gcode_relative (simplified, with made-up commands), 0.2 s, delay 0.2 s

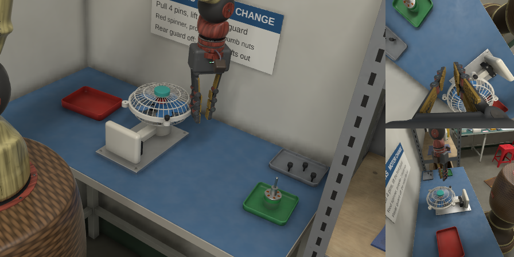R 579 -33 949, -1 0 -100, -87 49 1, 22. Base. Camera -216 -705 1565, 63 56 -54, 70 -71 9

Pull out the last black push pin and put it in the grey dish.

G91 G1 X-19.0 Y25.3 Z6.4 A0.6 B0.2 C6.3 S22.1
